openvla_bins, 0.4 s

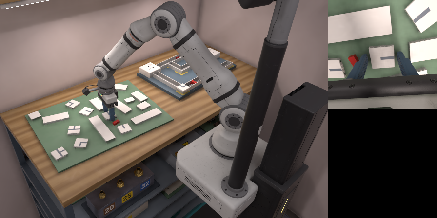R -247 21 1332, -3 80 60, -53 -53 67, 60. Base. Camera 1744, 4 -79 -61

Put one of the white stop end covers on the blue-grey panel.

128 129 128 128 128 128 89 128 128 128
